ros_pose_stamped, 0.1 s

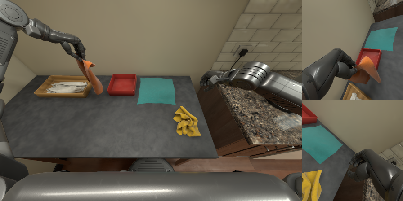R 455 -287 203, 14 2 -99, 98 13 14, 22, tips 15 29 124, 21 65 125, 4 65 125, -13 65 122, -28 67 109. L 547 350 318, 7 -6 -100, -73 67 -9, 0, tips 15 -36 124, 21 -51 126, 2 -50 125, -13 -47 122, -28 -49 110. Base. Head 0 53. Camera 68 0 594, 60 0 -80, 0 -100 0
right_pose: {position: {x: 0.4554, y: -0.2871, z: 0.2029}, orientation: {x: 0.658, y: 0.750, z: 0.053, w: 0.047}}
right_gripper: {position: 0.0216}
right_thumb: {thumb_x: 0.0148, thumb_y: 0.0286, thumb_z: 0.1243}
right_index: {index_x: 0.0214, index_y: 0.0652, index_z: 0.1250}
right_middle: {middle_x: 0.0040, middle_y: 0.0651, middle_z: 0.1253}
right_ring: {ring_x: -0.0127, ring_y: 0.0650, ring_z: 0.1218}
right_little: {little_x: -0.0276, little_y: 0.0673, little_z: 0.1089}
left_pose: {position: {x: 0.5471, y: 0.3504, z: 0.3176}, orientation: {x: -0.402, y: 0.914, z: -0.040, w: 0.019}}
left_gripper: {position: 0.0000}
left_thumb: {thumb_x: 0.0151, thumb_y: -0.0364, thumb_z: 0.1242}
left_index: {index_x: 0.0208, index_y: -0.0507, index_z: 0.1256}
left_middle: {middle_x: 0.0021, middle_y: -0.0501, middle_z: 0.1251}
left_ring: {ring_x: -0.0127, ring_y: -0.0469, ring_z: 0.1218}
left_little: {little_x: -0.0276, little_y: -0.0487, little_z: 0.1096}
base: {forward: 0.0000, left: 0.0000, turn_left: 0.000}
head: {pan: 0.000, tilt: 0.918}

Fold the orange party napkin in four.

right_pose: {position: {x: 0.4554, y: -0.2871, z: 0.2028}, orientation: {x: 0.658, y: 0.750, z: 0.053, w: 0.046}}
right_gripper: {position: 0.0217}
right_thumb: {thumb_x: 0.0146, thumb_y: 0.0287, thumb_z: 0.1243}
right_index: {index_x: 0.0210, index_y: 0.0659, index_z: 0.1255}
right_ring: {ring_x: -0.0127, ring_y: 0.0646, ring_z: 0.1219}
right_little: {little_x: -0.0275, little_y: 0.0674, little_z: 0.1089}
left_pose: {position: {x: 0.5208, y: 0.3878, z: 0.3174}, orientation: {x: -0.325, y: 0.945, z: -0.036, w: 0.013}}
left_thumb: {thumb_x: 0.0194, thumb_y: -0.0721, thumb_z: 0.1062}
left_index: {index_x: 0.0190, index_y: -0.0301, index_z: 0.1154}
left_middle: {middle_x: 0.0046, middle_y: -0.0401, middle_z: 0.1198}
left_ring: {ring_x: -0.0127, ring_y: -0.0468, ring_z: 0.1218}
left_little: {little_x: -0.0275, little_y: -0.0487, little_z: 0.1096}
base: {forward: 0.0001, left: 0.0000, turn_left: 0.000}
